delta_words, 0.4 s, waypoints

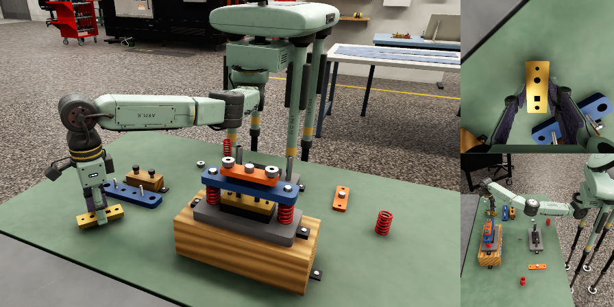R -301 475 623, 0 100 0, -50 0 86, 37. Base. Camera 505, 0 46 89, 100 -1 0

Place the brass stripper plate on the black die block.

R right 74 up 58 away 35 ccw 23 close 9 B500500500
